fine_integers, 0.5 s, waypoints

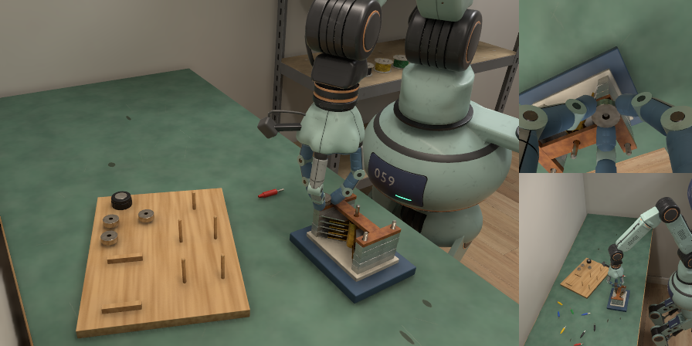R 403 86 99, 0 0 -100, -92 -40 0, 19, tips 0 -17 147, 16 9 147, -15 9 147. Base. Camera 890 457 497, -59 -62 -52, -74 67 3
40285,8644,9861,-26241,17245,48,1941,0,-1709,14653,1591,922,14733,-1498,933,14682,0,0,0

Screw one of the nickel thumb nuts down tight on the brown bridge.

40388,8647,10008,-29734,10121,47,3211,0,-2393,14630,2188,1207,14697,-2098,1207,14645,-7,20,0
